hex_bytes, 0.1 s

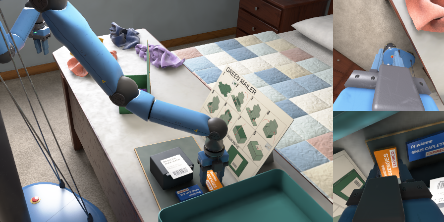R 163 995 1019, 0 100 0, -96 0 -29, 51. L -604 874 1782, 0 100 0, 93 0 -36, 30. Base. Camera 1022, 0 57 82, 100 -1 0

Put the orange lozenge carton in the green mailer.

8007FF7568008008007B3800800800800800800ADB800800800
